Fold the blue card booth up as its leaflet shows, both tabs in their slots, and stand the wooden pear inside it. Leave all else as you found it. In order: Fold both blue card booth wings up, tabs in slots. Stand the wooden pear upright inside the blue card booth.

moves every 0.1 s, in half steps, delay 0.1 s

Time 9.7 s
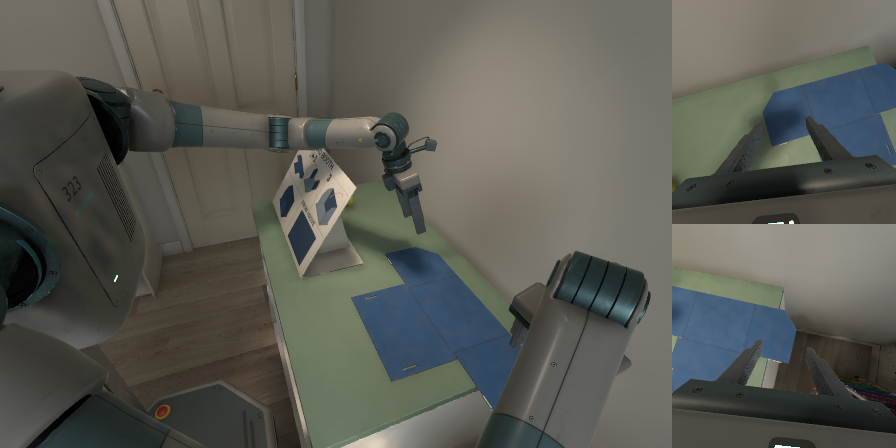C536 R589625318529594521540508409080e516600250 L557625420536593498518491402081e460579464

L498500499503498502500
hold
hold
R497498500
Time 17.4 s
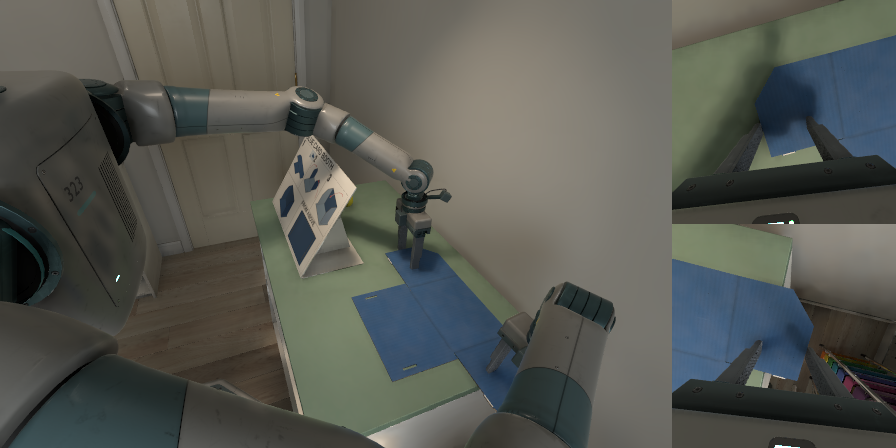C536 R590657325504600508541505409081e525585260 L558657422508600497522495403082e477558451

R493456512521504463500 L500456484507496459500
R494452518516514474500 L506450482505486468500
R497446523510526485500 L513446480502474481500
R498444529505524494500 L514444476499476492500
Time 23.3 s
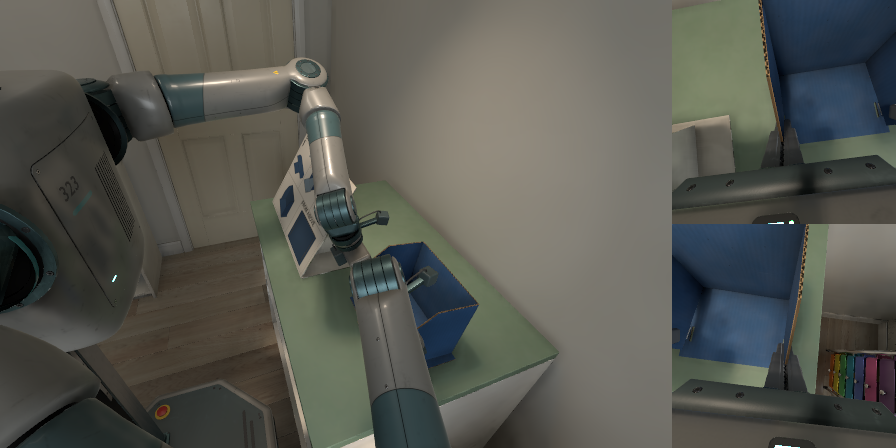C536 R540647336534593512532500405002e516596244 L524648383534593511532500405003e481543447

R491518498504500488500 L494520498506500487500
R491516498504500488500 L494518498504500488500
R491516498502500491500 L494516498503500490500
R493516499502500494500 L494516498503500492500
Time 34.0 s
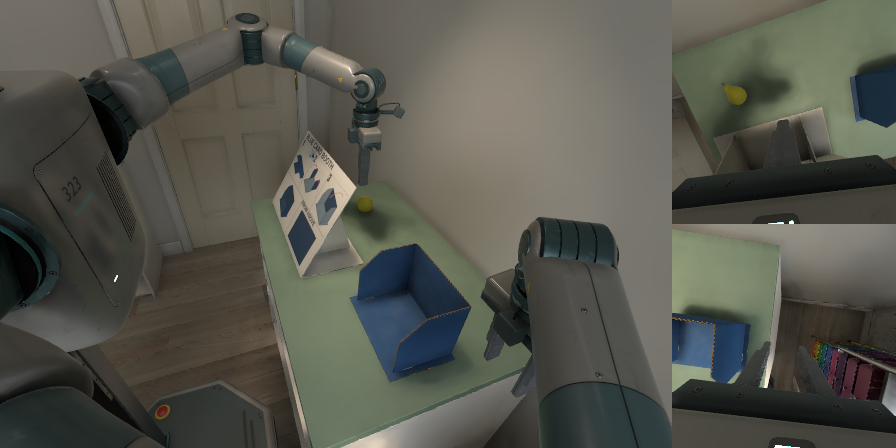C536 R570621314513599505532500405050e524565235 L522610449503600501520500402000e443523480

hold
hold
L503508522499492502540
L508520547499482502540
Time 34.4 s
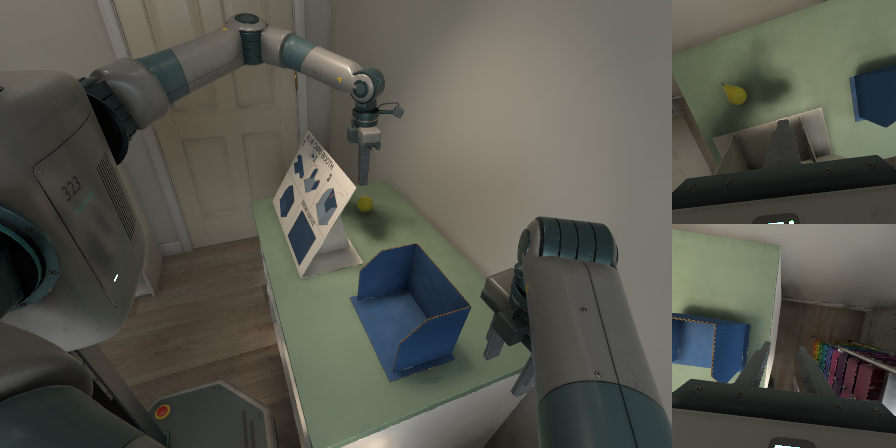C536 R570621314513599505532500405050e524565235 L522610449504600501521500402000e442523480

L513528574498468503540
L515532591496460505540
L515530596496452505540
L515528596496450505520
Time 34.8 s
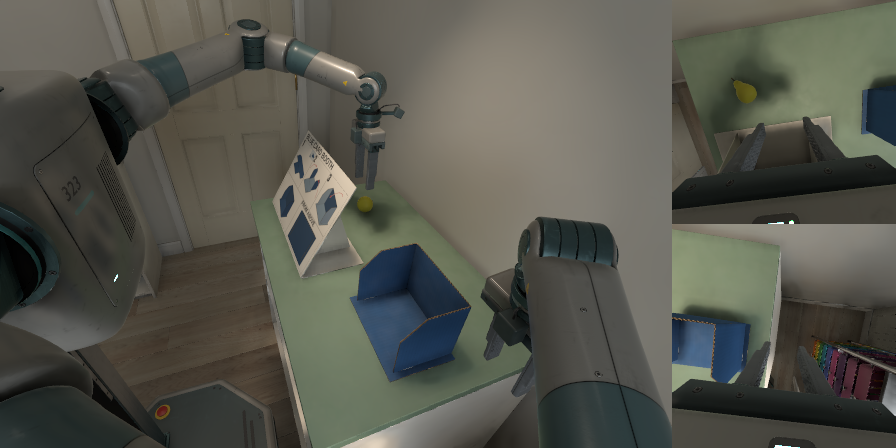C536 R570621314513599505532500405050e524565235 L525614460501600499536499407080e443526481

L515528591498448506500
L516530589498448506500
L516536586498448506500
L517542585496448505500
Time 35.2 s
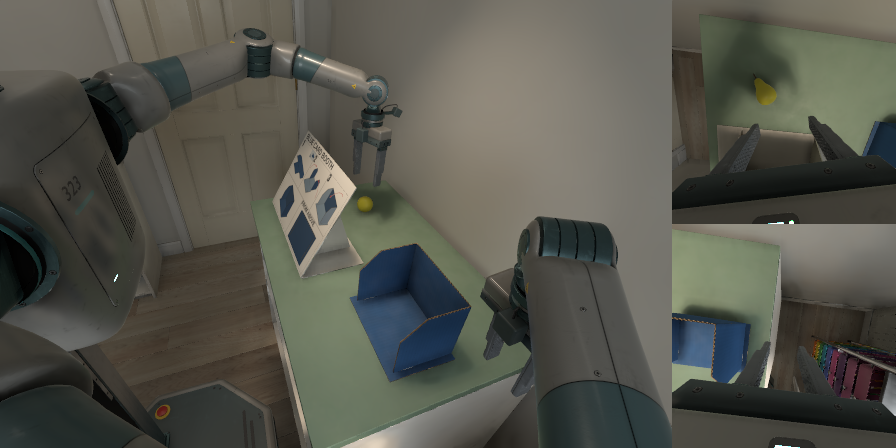C536 R570621314513599505532500405050e524565234 L528620476498600497563499422090e446532480

L515552578498450503500
L513560567498454503500
L510560546500464503500
L505556529500474503500
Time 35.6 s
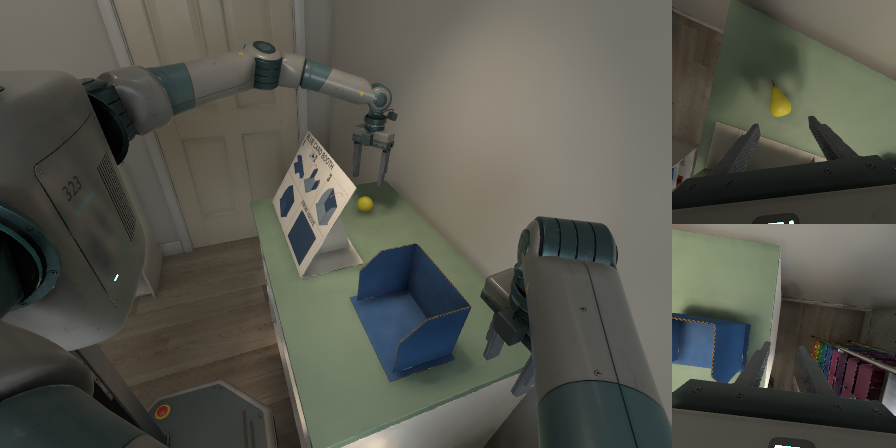C536 R570621314513599505532500405050e524565234 L530627486496600494579499439090e450538478

L503538512502484501500
hold
hold
hold
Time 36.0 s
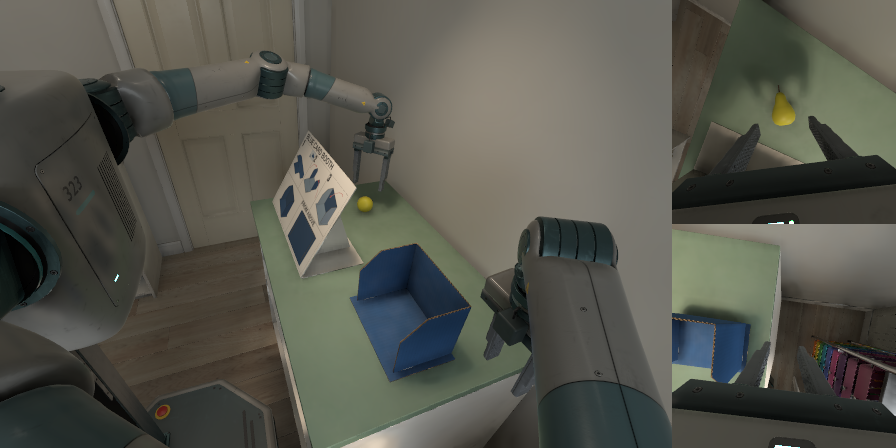C536 R570621314513599505532500405050e524565234 L531634489496600494585500447090e453543476

hold
hold
L497520498500500500496
L495542496500498500500e515526491
L494572495500496500500e518538487
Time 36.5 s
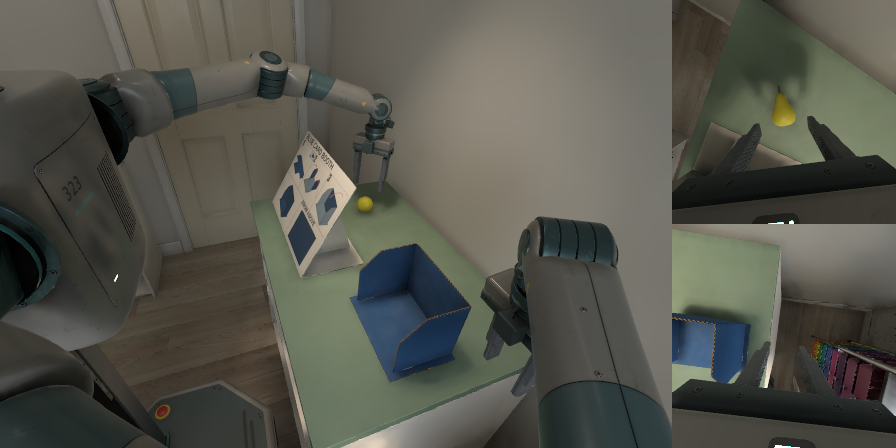C536 R570621314513599505532500405050e524565234 L531635489496600494585500447086e453543476

L494586495
L494588495500496500500
L495582493
L495566496501496498500
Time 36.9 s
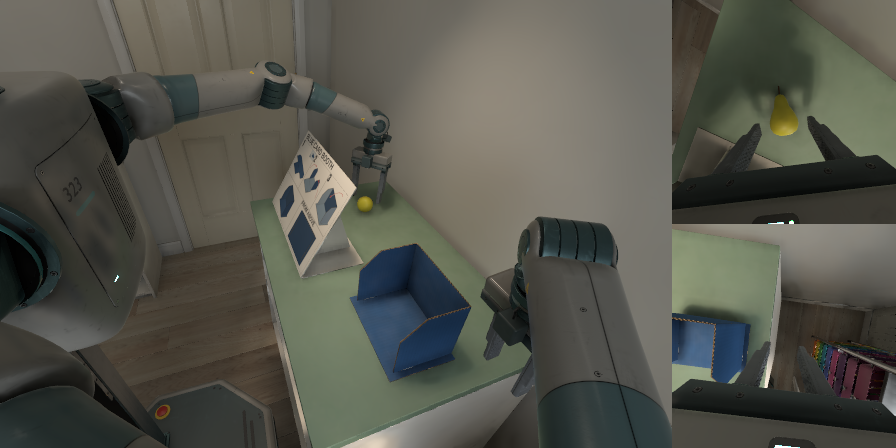C536 R570621314513599505532500405050e524565234 L531648488496600494586500448086e455549475

L495548496
L497528498
hold
hold
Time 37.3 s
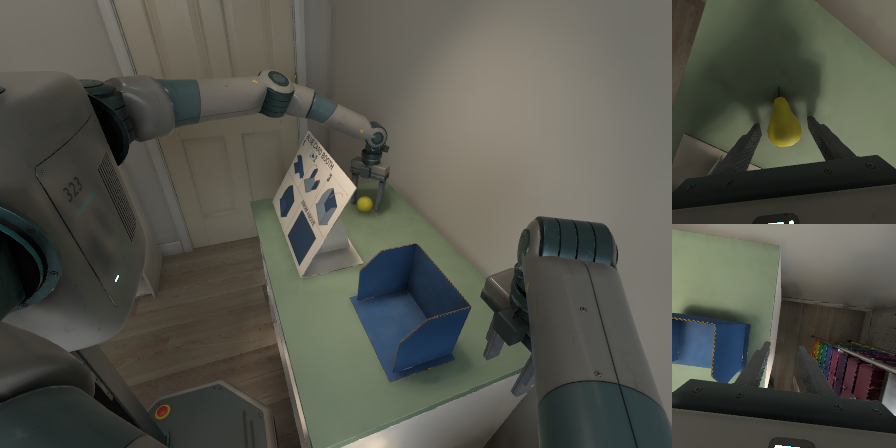C536 R570621314513599505532500405050e524565234 L530656488496600494586500450086e456554474

L497500498500500500460
L497498498500500500460
L497498498500500500465
hold
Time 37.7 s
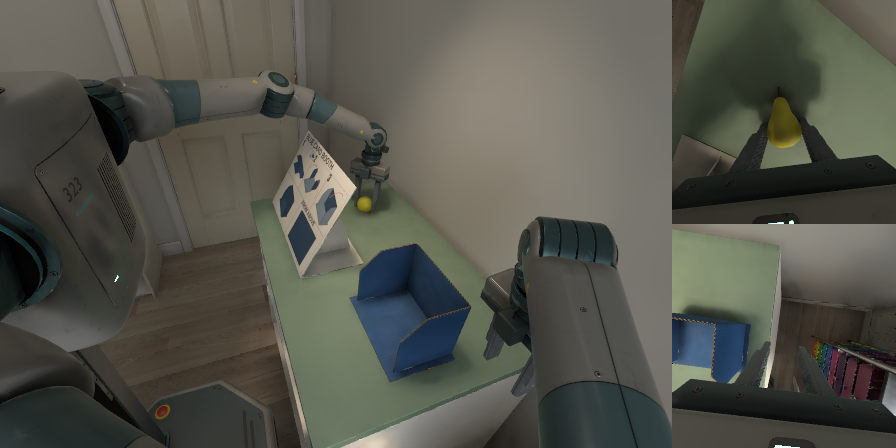C536 R570621314513599505532500405050e524565234 L530656488496600494586500450057e456555474

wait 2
L498478496500504500500
L499460492500510500500
L500442487500522500500
L499436479500534500500
L498436473500544500500
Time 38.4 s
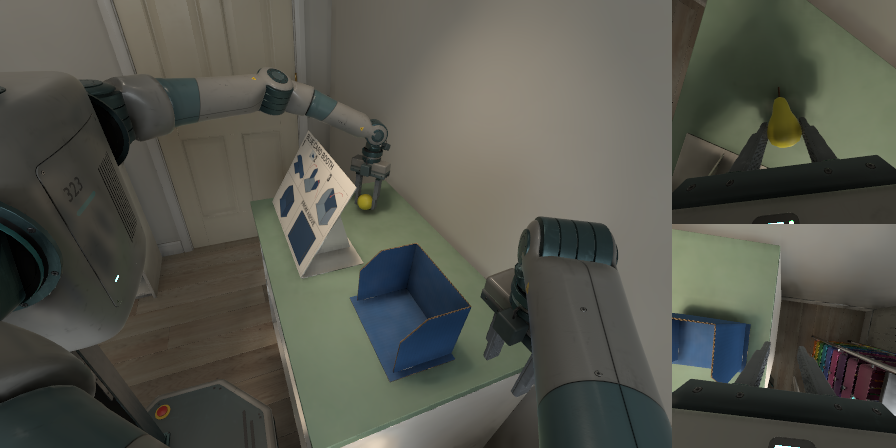C536 R570621314513599505532500405050e524565234 L531652487496600494584500446057e455552474

L501438467500548500500
L501442463500550500500
L501446460500548500500
L500456462499542502500
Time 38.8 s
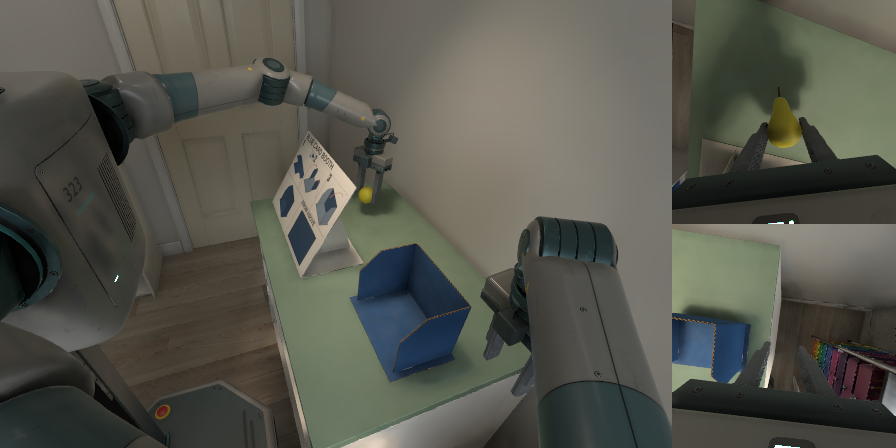C536 R570621314513599505532500405050e524565234 L531643483495600496569500427057e454546475

L501462467499534502500
L500476477499524502500
hold
hold
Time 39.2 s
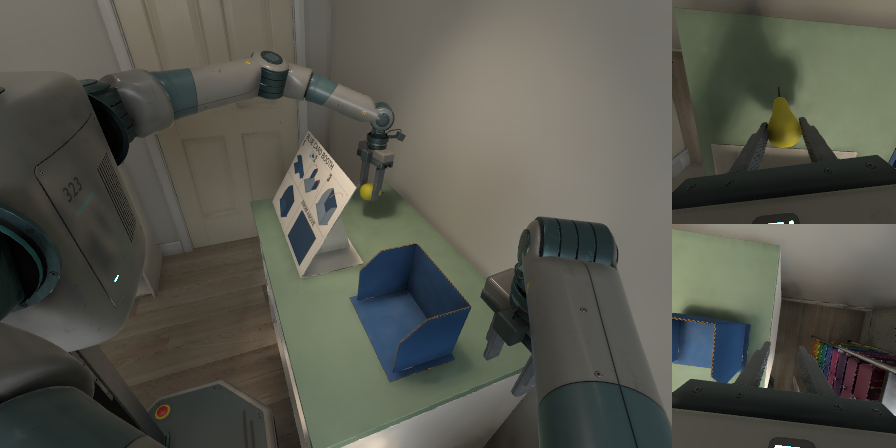C536 R570621314513599505532500405050e524565234 L531637477494600496553500415057e454543475

hold
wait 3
L496496499
hold
hold
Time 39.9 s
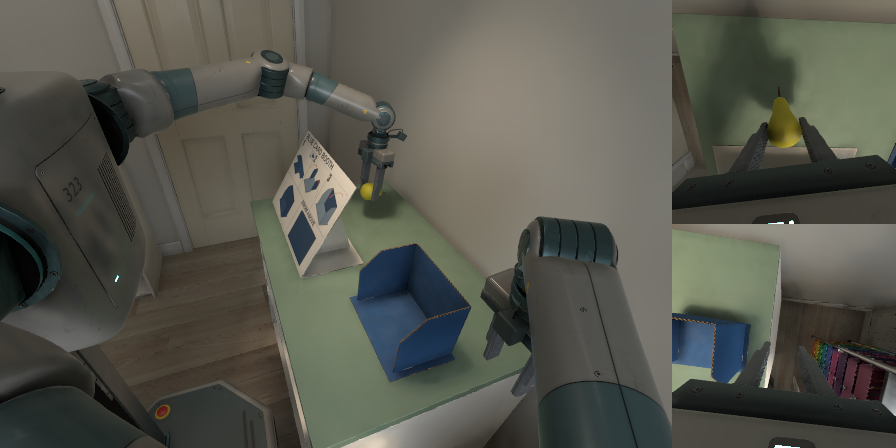C536 R570621314513599505532500405050e524565234 L531637477493600496550500414057e454542475

hold
L498488486501512498500
L501476473501524498500
L502464458501538498500
L501458447500546500500
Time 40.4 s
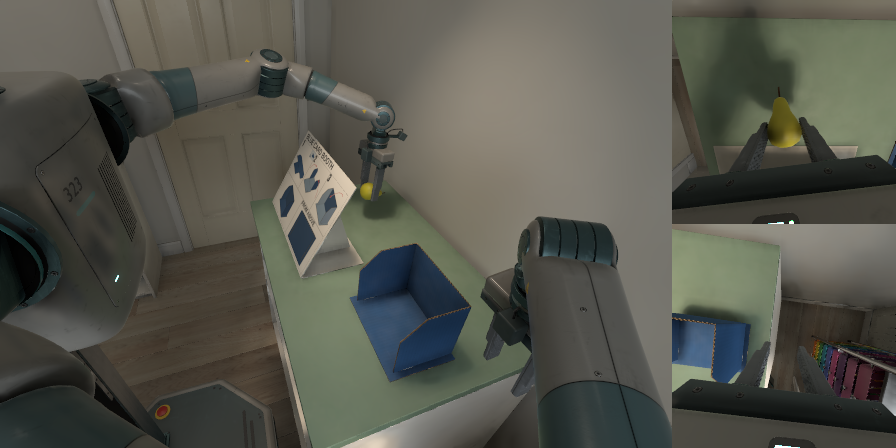C536 R570621314513599505532500405050e524565234 L531635475494600497544500410057e453540476

L503456441499552502500
L504456440499554502500
L504458437499554502500e518476484
L503460436500554500500e517476485
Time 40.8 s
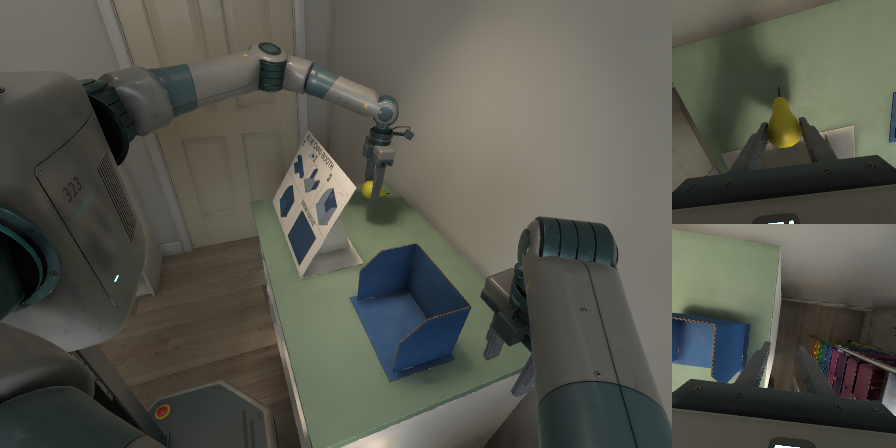C536 R570621314513599505532500405050e524565234 L532629468493600499522500402057e454538475

L504460434500554500500e519474482
L504462434500554500500
L504462434500554500500
L505464433500554500500
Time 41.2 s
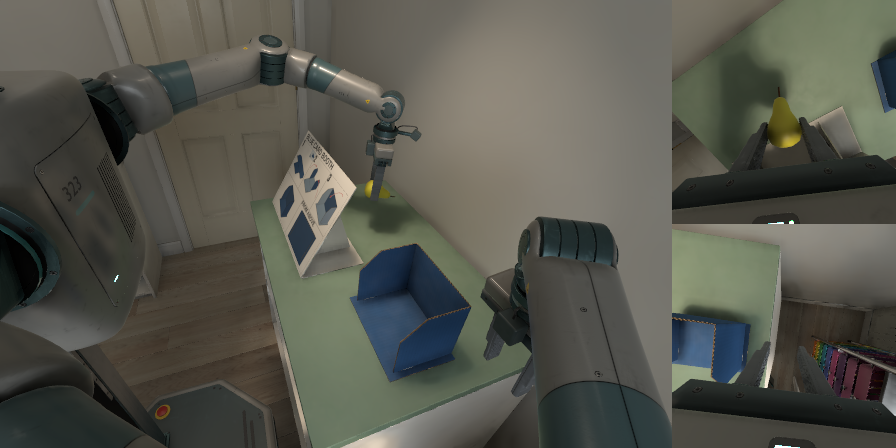C536 R570621314513599505532500405050e524565234 L532624458493600501493501400057e456533473

L505466433499554502500
L505468433499554502500
L505468430497554500500
L505468430498554499500
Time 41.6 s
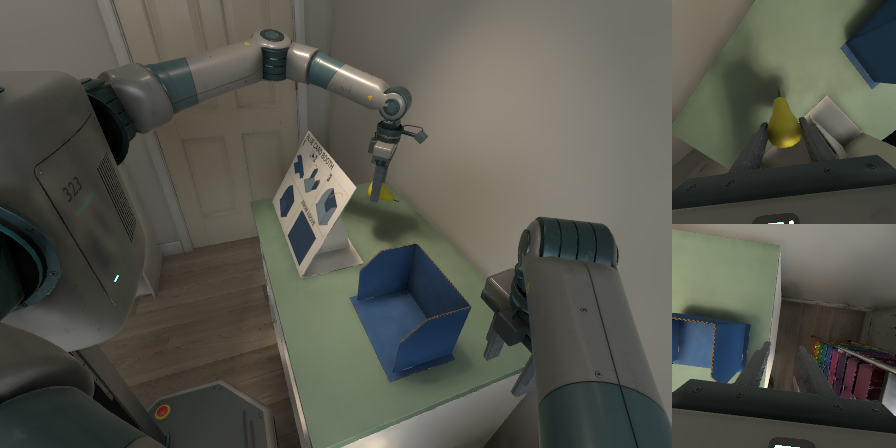C536 R570621314513599505532500405050e524565234 L533619447493600503464500407057e458530470

L505470430498554499500
L505472430500554500500
L505474430500554500500
L505474430500554500500e529484470
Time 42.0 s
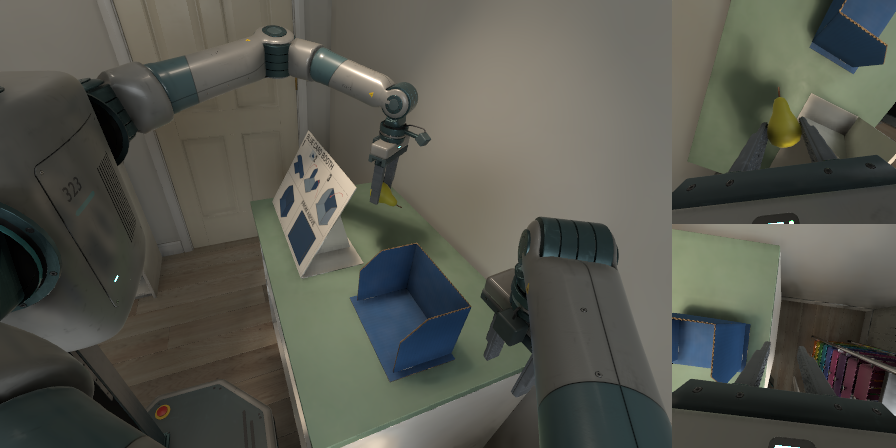C536 R570621314513599505532500405050e524565234 L534614437494600504439500421057e461528467

L505476430500554500500
L506476428500554500500
L506478428500554500500
L506480428500554500500
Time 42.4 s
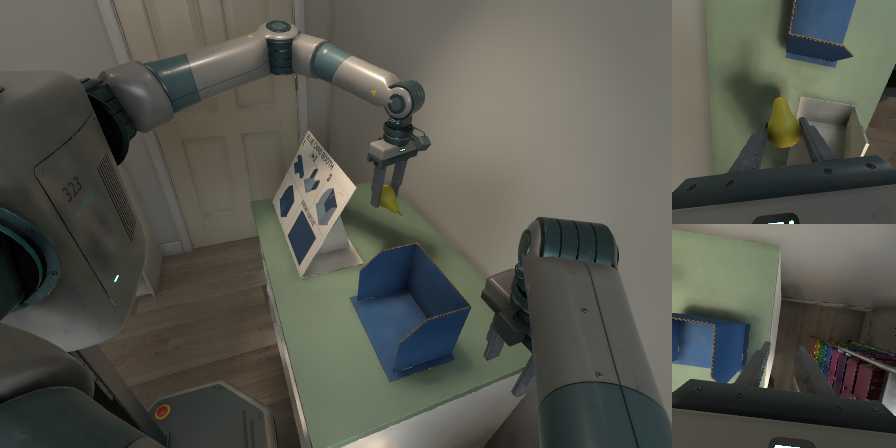C536 R571621313513599505532500405050e524565234 L535611426496600506419500442057e465525463

L505482430500554500500
L505482430500554500500
L505484430500552500500
L506486428500554500500
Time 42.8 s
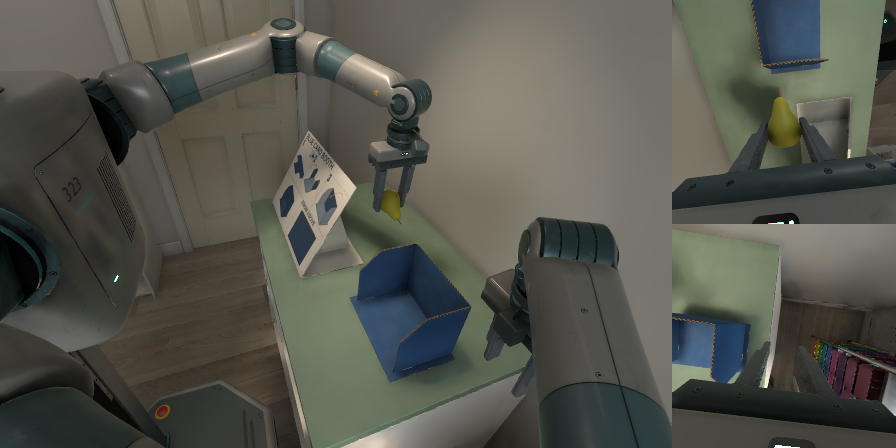C536 R571621313513599505532500405050e524565234 L536608415498600507405500468057e469524458

L506488428500554500500
L505490430500554500500e531498461
L506492431498554499500e530498462
L506492431498554499500
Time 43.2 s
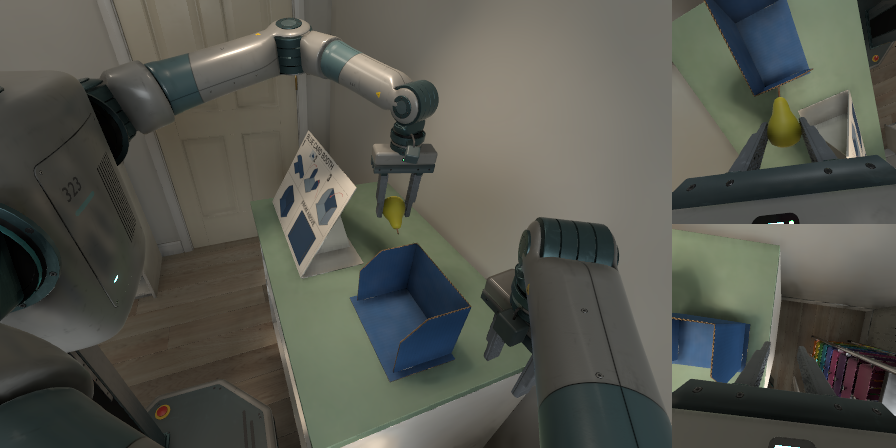C536 R571621313513599505532500405050e524565234 L537606403500600508400500497057e473523453

L506496431498554499500
L503498431500554500500
L505502433500554500500
L505504433500554500500
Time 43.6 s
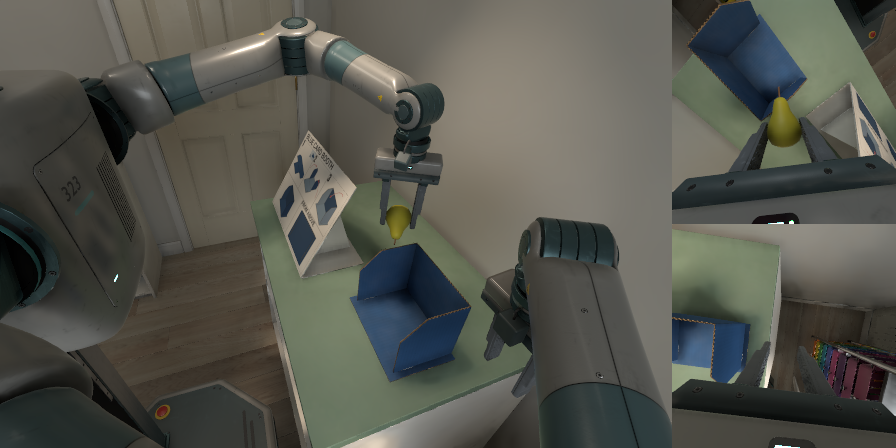C536 R570621313513599505532500405050e524565234 L538606393502600507403500525057e477523447

L504508434500554500500
L504512434500554500500
L504516437500554500500
L504522437500554500500
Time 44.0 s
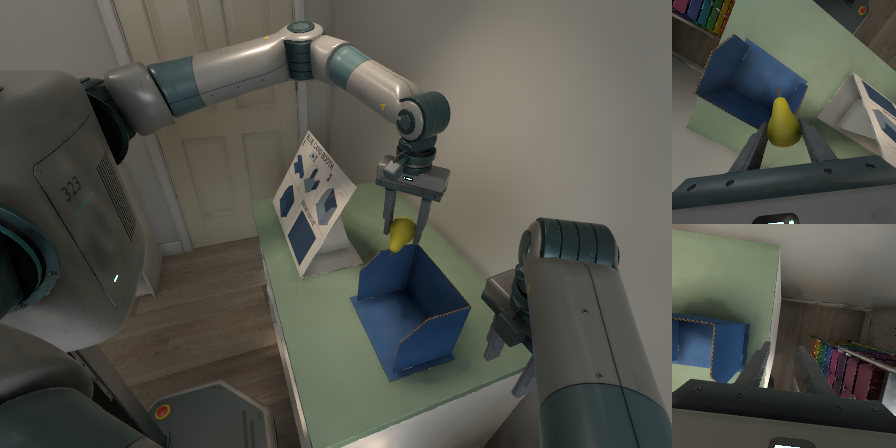C536 R571621313513599505532500405050e524565234 L539607382504600507415500552057e481524441

L504528440498554499500
L503534441498554499500
L504542447498554499500
L503550448500552500500e524538463
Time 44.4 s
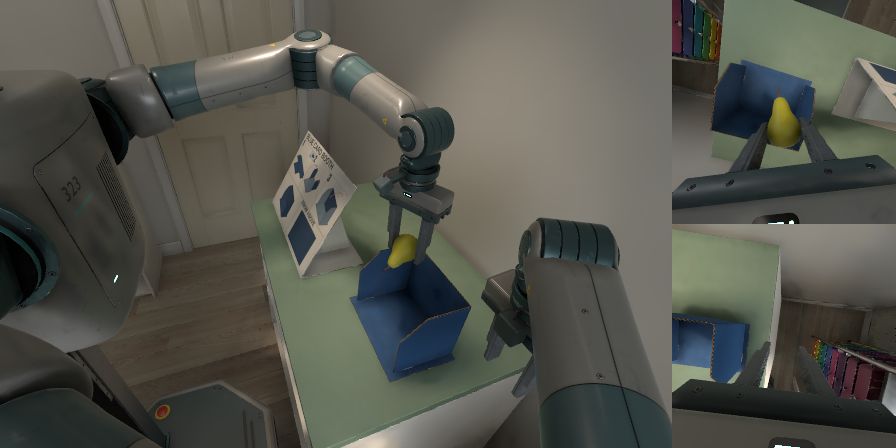C536 R571621313513599505532500405050e524565234 L540611372506600505434500575057e485528436

L503570454500542500500e524548463
L502588458500530500500e523558465
L500590472e519556469
L498578483498508499500e513552480
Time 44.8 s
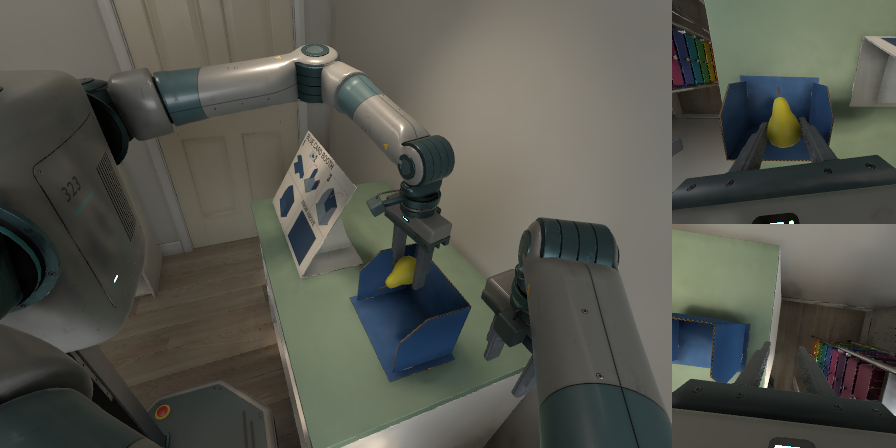C536 R571621313513599505532500405050e524565235 L541621365506600504454500589057e489534430

L498550493
L497526498
hold
hold
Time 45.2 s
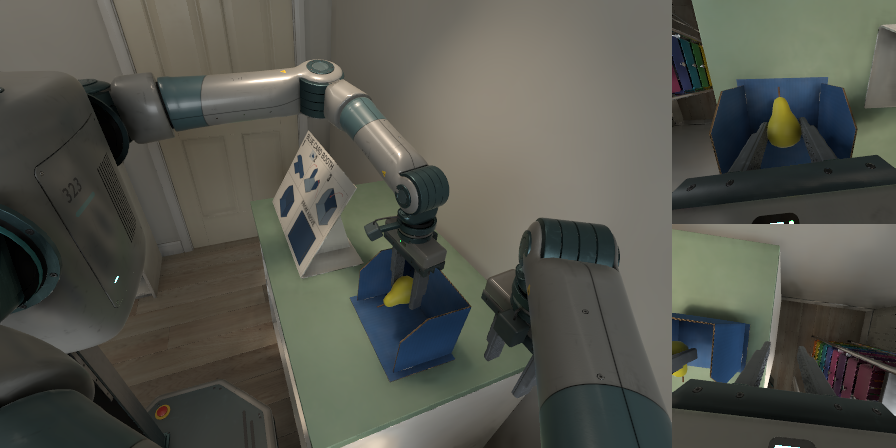C536 R571621313513599505532500405050e524565235 L541632363507600503457500590057e490541428

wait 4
L498498503
hold
hold
L498518503
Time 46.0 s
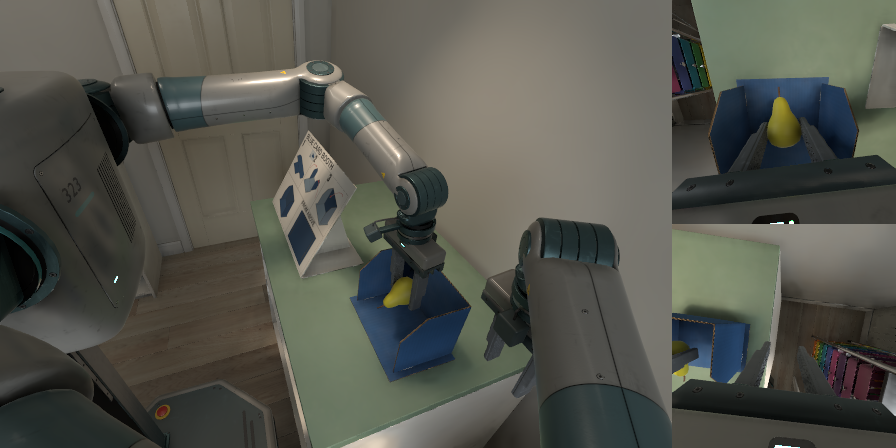C536 R571621313513599505532500405050e524565235 L541632363507600503457500590057e490541428

L498538503
L500562503
L500574503
L500578503
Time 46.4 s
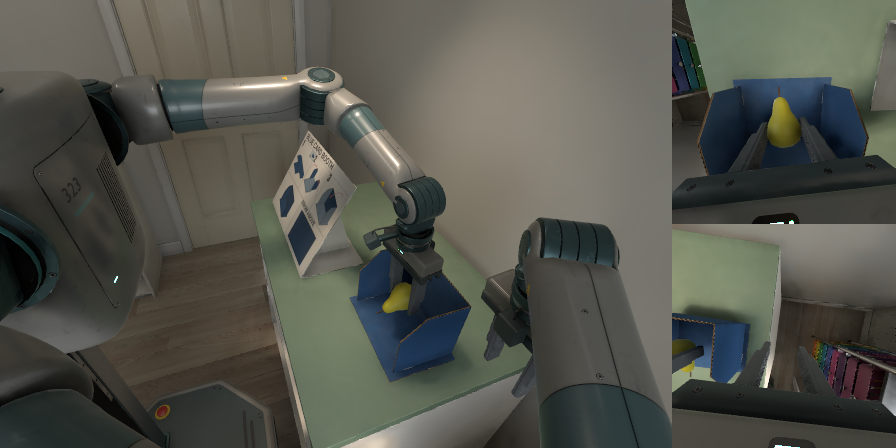C536 R571621313513599505532500405050e524565235 L541638363506600503457500590057e490544428

L500578503
L500568503
L500556503501500498500
L499542502
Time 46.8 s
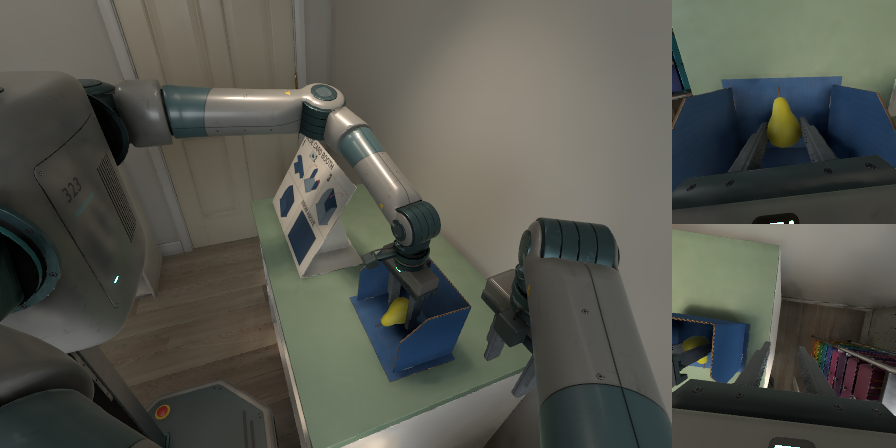C536 R571621313513599505532500405050e524565235 L542652363506600503457500590057e491554426

L499530502501500498511
L499518502
hold
hold
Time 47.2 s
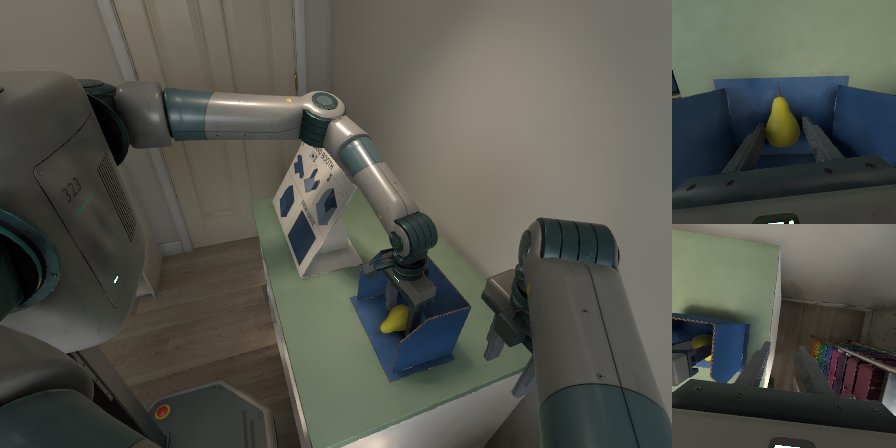C536 R571621313513599505532500405050e524565235 L542655363507600504457500590068e491556425

hold
L499498502506500489500
L500496503511500476500
L502494504519500464500
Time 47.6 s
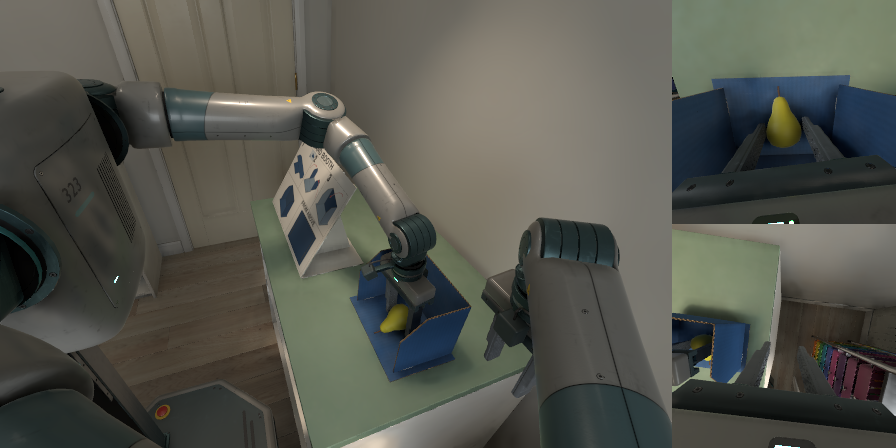C536 R571621313513599505532500405050e524565235 L542656363509599505457500590068e491556425

L502494504522500456500
L503494502522500453500
L505494504523500452500
L505494504523500452500
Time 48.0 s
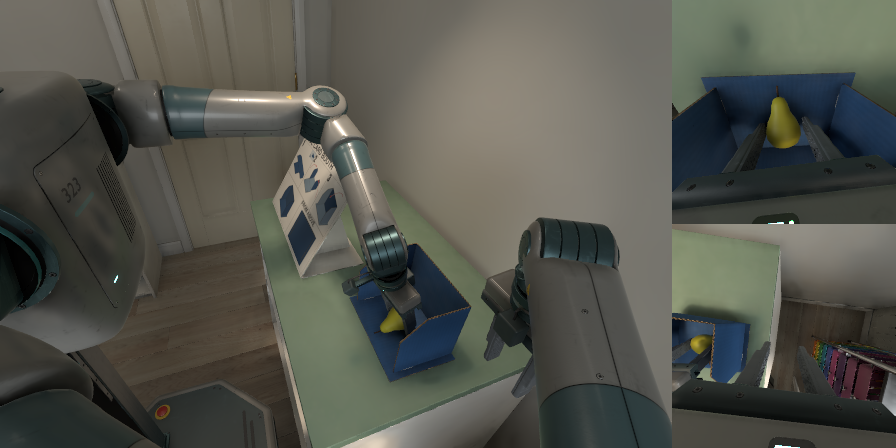C536 R570621313513599505532500405050e524565235 L543655364534593517457500590068e492553423

L505494504526500451500
L503494502526500451500
L504492501524500450500
L504490501523502452500
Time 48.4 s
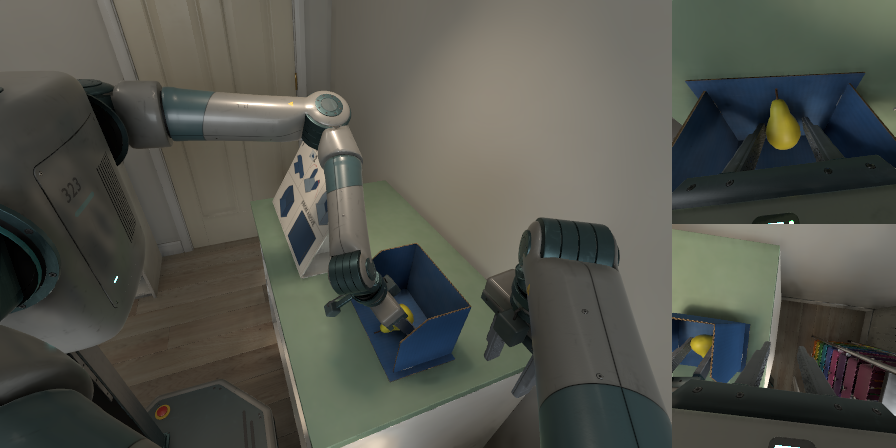C536 R571621313513599505532500405050e524565235 L544655364554580527456499590068e493554418

L503490502522502456500
L500492503520500462500
L499494502515500468500
L499494502
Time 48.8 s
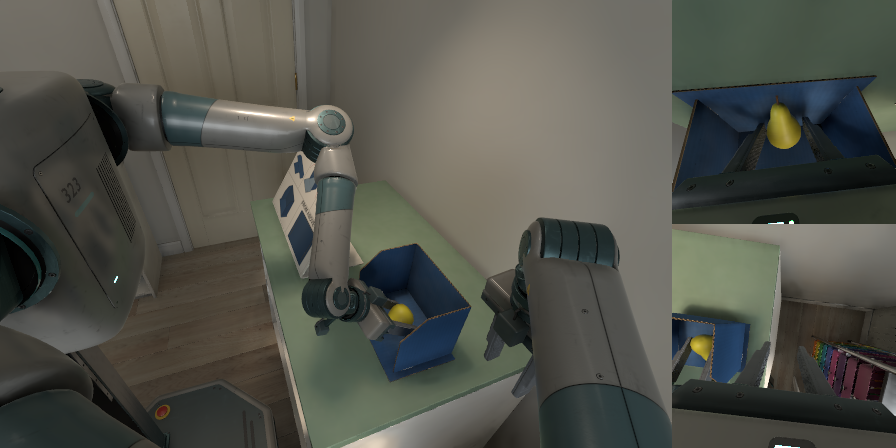C536 R571621313513599505532500405050e524565235 L545654365571562534457500590068e495560410

hold
L499496502
L499498502501500498475
hold
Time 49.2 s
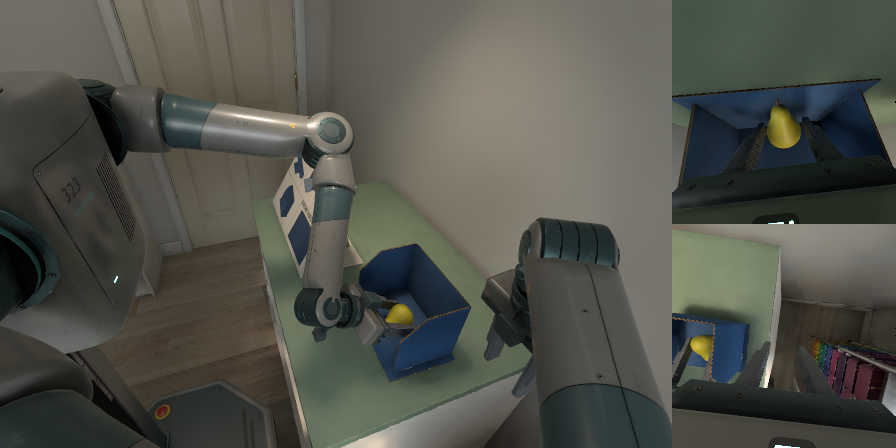C536 R571621313513599505532500405050e524565235 L545654365574557535457500590068e495562407

hold
hold
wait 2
L497478500
L497458500
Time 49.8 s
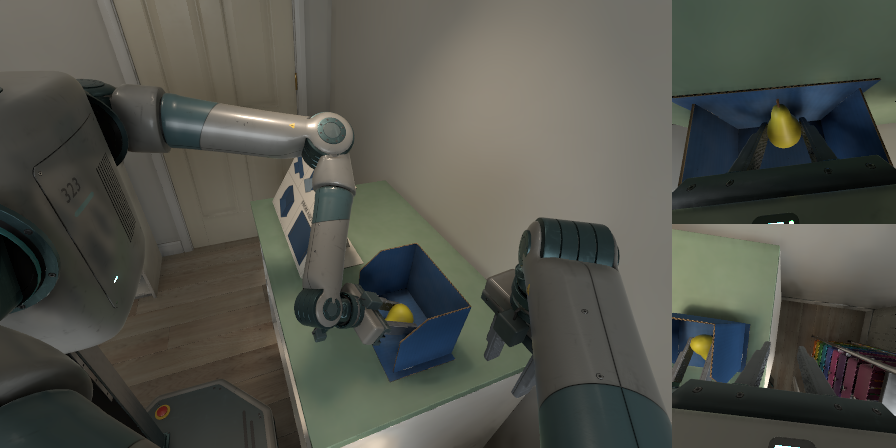C536 R571621313513599505532500405050e524565235 L545654365575556536457500590057e495562407

L497438500
L497434500495496496500
L499450502468474482500
L499470502436450467500
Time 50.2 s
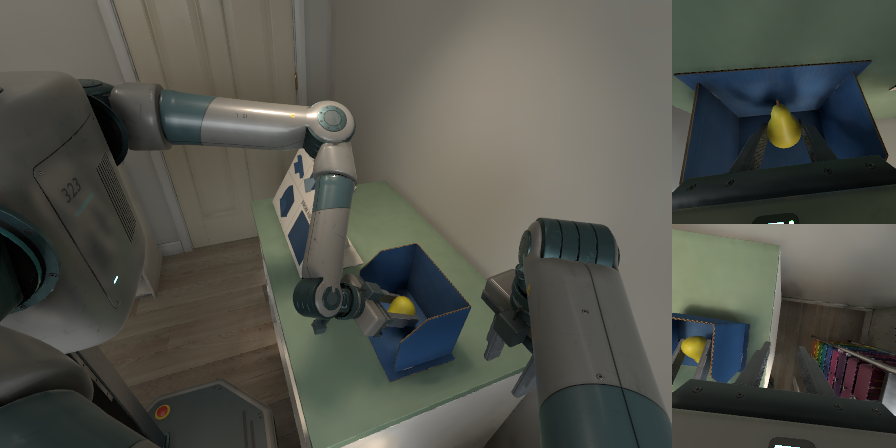C536 R571621313513599505532500405050e524565235 L545645364575556535456501590057e495557408

L498488503411432455500
L498496503399424448500
L498498503397422446500e463602550
L498496503398420445500e475568529
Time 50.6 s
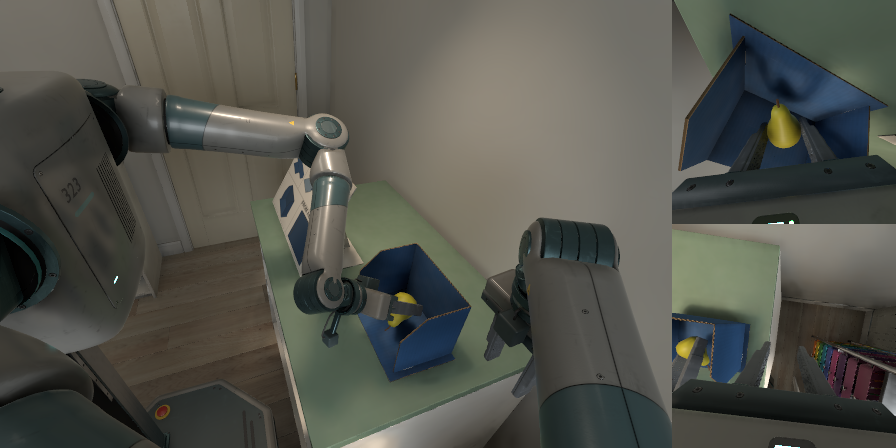C536 R571621313513599505532500405050e524565235 L545643364574557535435548559057e492566416

L498496503398420445500e486536514
L499496502398422445500e493516505
L499498502397422446500e495510506
L497498500397422446500e496508505
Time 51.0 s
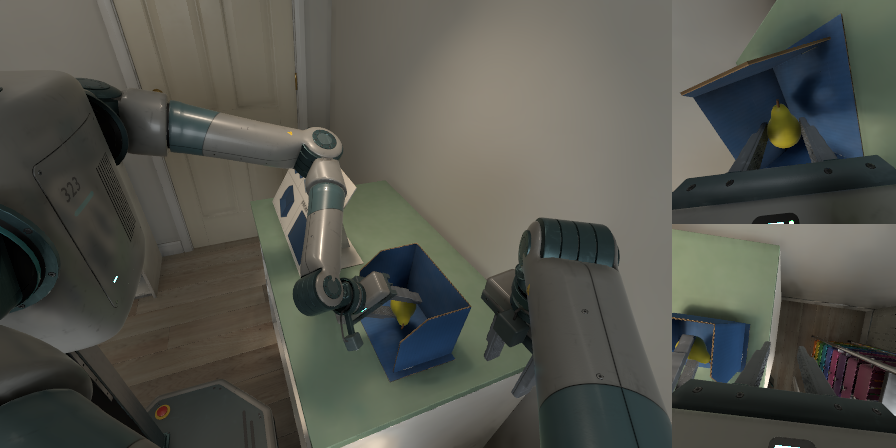C536 R571621313513599505532500405050e524565235 L545643365575556536442581493057e489574419

L497498500399422448500e500500500
L497498500399422448500e501498498
L497498500399422448500e500500500
L497498500397422446500e499504502
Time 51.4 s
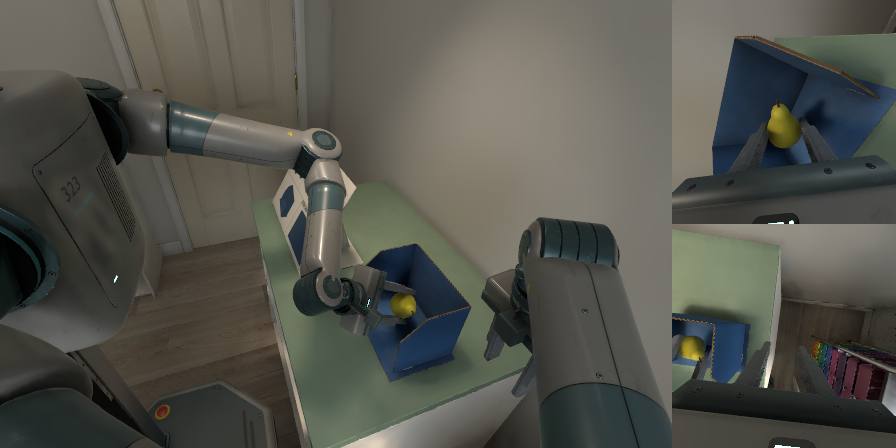C536 R571621313513599505532500405050e524565235 L545643365575556536480570432057e489575419

L497498500397422446500e501498498
L497498500397422446500e500498503
L497506500411432455500e501500498
L497522500440454470500e503498492
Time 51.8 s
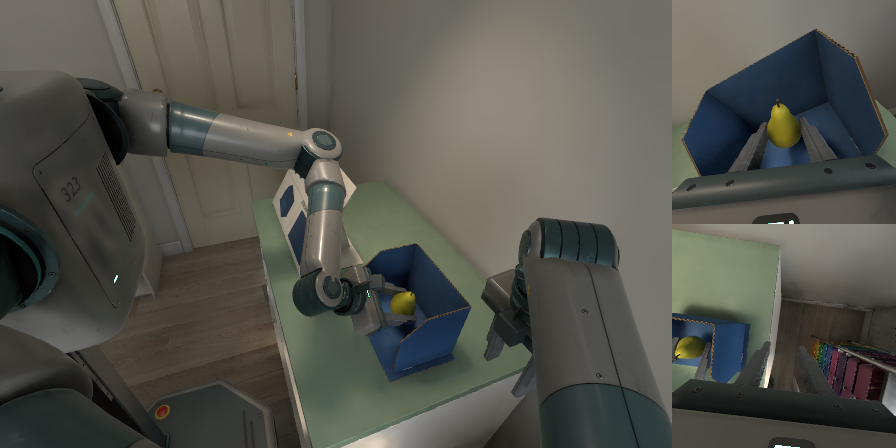C536 R571621313513599505532500405050e524565235 L545643365575556536528522407057e489575419

L497538500e508494481
L497546500e511488473
L499546502e510488477
L499536502e506496482
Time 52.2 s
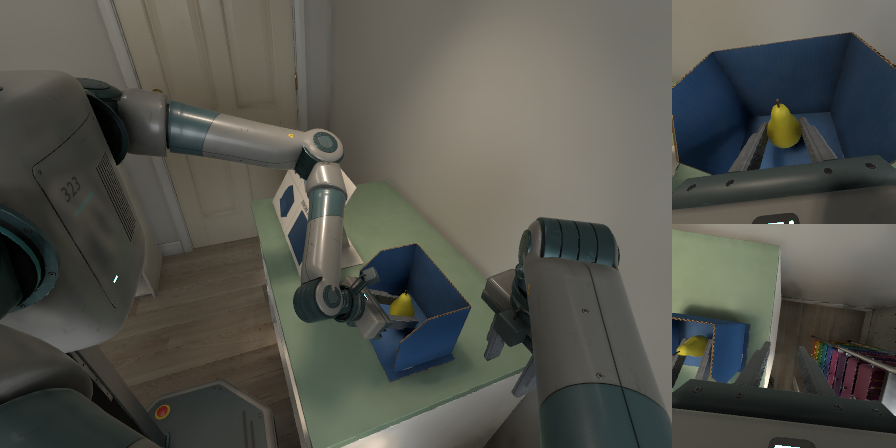C536 R571621313513599505532500405050e524565235 L545649365575556536543501410057e490575417

L498526503e503502490
hold
hold
hold
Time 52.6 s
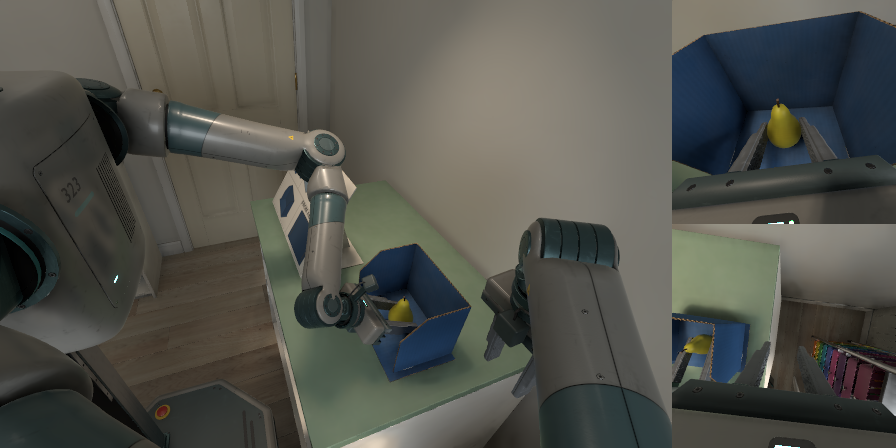C536 R571621313513599505532500405050e524565235 L545653365575556536543501410057e491574415

hold
L498498499498500499530
hold
L497498500
hold
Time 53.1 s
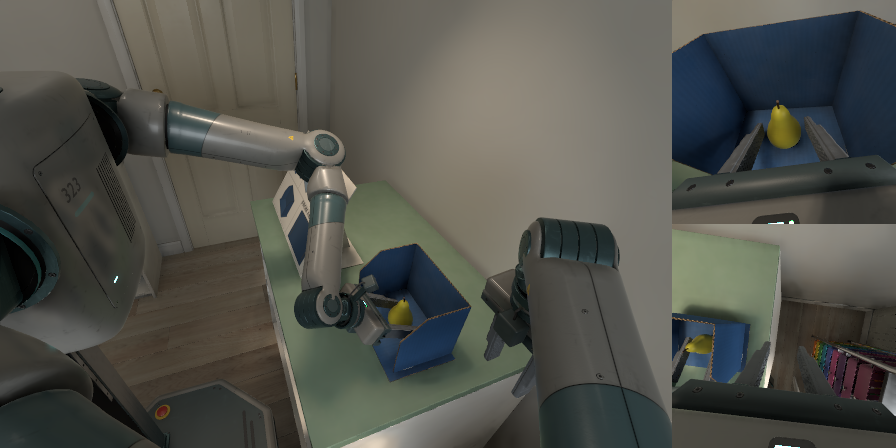C536 R571621313513599505532500405050e524565235 L545653365575556536543500410087e491574415

L496494502
L490474497e507476498
L479448491499500502500e516444490
L465416483498500506500e519420495
